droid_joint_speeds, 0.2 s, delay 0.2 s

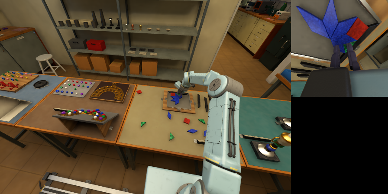R joints 13 61 27 68 -37 56 -136, 734 30 56, 13 13 -98, 70 69 18, 17. Torso joints 533. Base. Camera 20 198 704, 70 12 -71, 17 -99 0

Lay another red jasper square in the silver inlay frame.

[-0.40, 0.03, -0.08, -0.08, 0.03, -0.25, 0.54, 0.91, 0.000, 0.000, 0.000, 0.00]
